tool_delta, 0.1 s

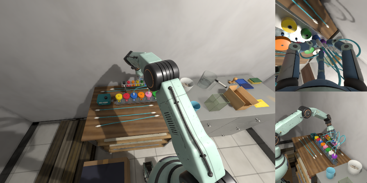R 75 558 627, 48 85 21, 81 -52 28, 34, tips 0 -24 147, 22 13 147, -22 13 147. Base. Head -6 50. Camera 1552, 0 77 64, 100 0 0

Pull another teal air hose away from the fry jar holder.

R500500498500500500498t500500500i500500500m501500500 B500500500
